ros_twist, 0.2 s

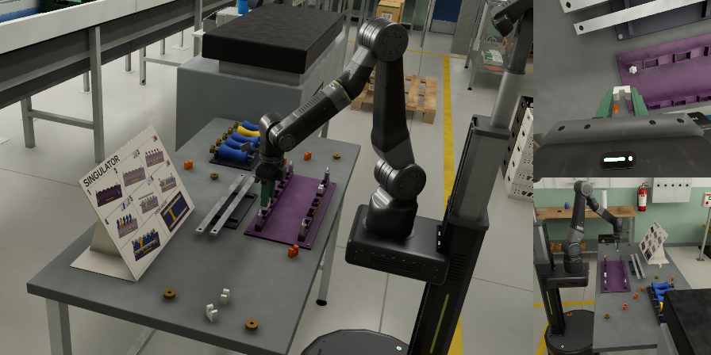R 419 176 134, 0 0 -100, -13 -99 0, 29. Base. Camera 93 1577 916, 21 -87 -44, -96 -27 9

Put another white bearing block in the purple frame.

twist: {linear: {x: -0.101, y: -0.208, z: 0.000}, angular: {x: -0.02, y: -0.01, z: 0.12}}
gripper: {position: 0.000}
cmd_vel: {linear: {x: 0.000, y: 0.000}, angular: {z: 0.00}}
